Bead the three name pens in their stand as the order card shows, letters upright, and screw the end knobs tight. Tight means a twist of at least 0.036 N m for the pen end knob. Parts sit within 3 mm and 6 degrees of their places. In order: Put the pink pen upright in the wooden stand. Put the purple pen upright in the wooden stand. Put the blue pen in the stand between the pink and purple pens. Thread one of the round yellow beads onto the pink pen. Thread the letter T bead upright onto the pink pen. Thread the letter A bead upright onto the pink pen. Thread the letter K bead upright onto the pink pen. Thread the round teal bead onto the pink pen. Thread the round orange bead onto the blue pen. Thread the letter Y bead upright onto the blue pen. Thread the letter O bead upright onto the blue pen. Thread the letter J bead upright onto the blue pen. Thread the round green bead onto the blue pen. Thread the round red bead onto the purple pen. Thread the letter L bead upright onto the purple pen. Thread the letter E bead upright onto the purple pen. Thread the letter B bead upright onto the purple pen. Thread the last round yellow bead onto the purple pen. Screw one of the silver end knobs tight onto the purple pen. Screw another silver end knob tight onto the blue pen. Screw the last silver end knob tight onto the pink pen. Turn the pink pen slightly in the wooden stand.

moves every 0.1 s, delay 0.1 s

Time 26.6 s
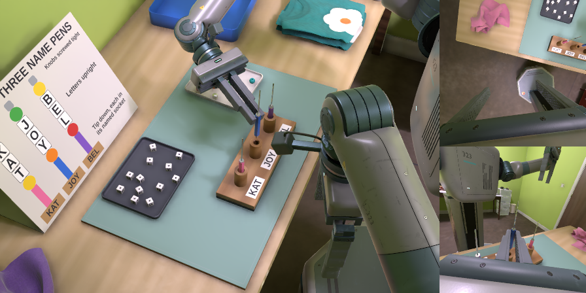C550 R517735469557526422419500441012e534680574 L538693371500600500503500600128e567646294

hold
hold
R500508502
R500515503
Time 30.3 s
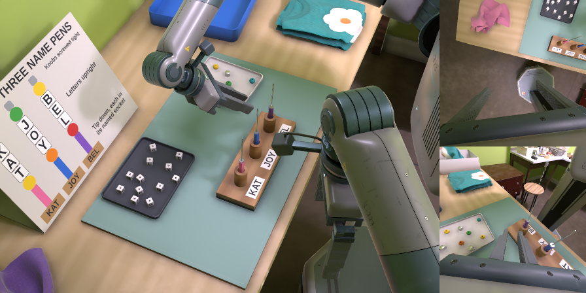C550 R512749497562571535550499413026e515665538 L538693371500600500503500600128e567646294

R490505525489456512500
R491505524488455511500
R491505522486456509500
R491506521485455507500
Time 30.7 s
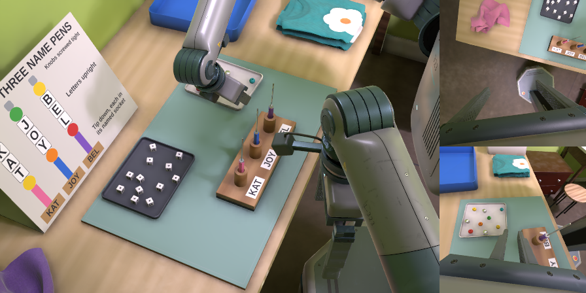C550 R508751505531582549585500447026e519660545 L538693371500600500503500600128e567646294

R492506519485456505500e523495542
R493507517484456503500e527498546
R494507516484456501500
R495507514484455499500
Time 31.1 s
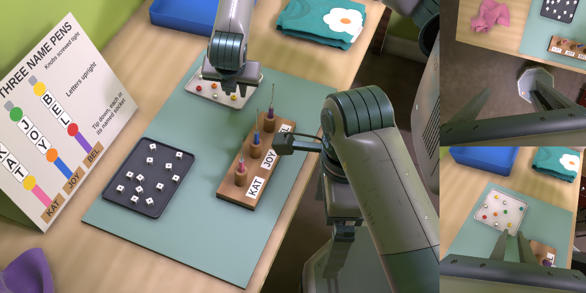C550 R505754511503591542600499493026e527658560 L538693371500600500503500600128e567646294

R497507514484455498500
R498507512485455496500
R499507511485456494500e539513546
R500507510486456492500e537512540
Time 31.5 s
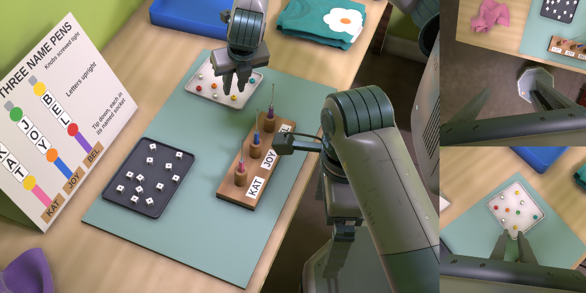C550 R504756515490597524591499541026e539662576 L538693371500600500503500600128e567646294

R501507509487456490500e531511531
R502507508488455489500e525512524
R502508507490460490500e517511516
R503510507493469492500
